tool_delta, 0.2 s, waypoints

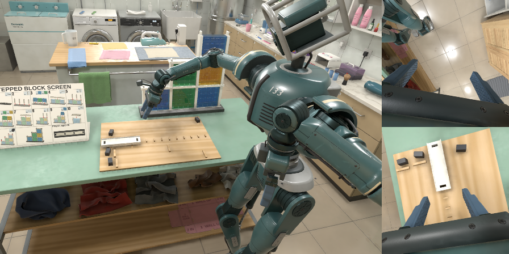R -187 678 1186, -42 90 -11, -25 0 97, 68. L 235 482 506, 0 100 1, -35 1 -94, 110. Base. Camera 855, 4 53 85, 100 -7 0

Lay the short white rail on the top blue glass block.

R522495549499502500500 L500500500 B500500500
